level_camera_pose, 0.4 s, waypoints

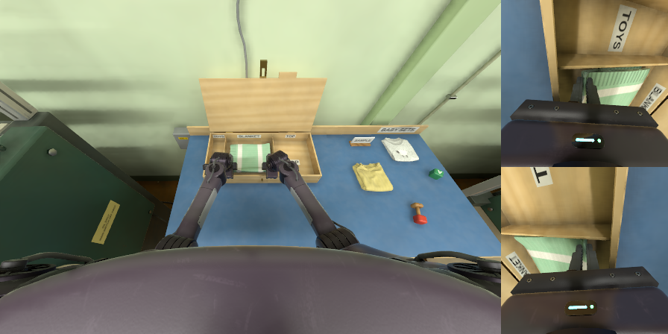R 92 746 455, -8 93 35, -3 35 -94, 7. L -99 748 455, 9 93 35, -3 -34 94, 7. Base. Head 0 57. Camera 785, 0 84 54, 100 0 0
R523687364492593535497535406007 L475687364509593535497466594007 B500500500 E500500

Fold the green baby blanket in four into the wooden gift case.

R523686365492594534497534406046 L475686365509593534497466594047
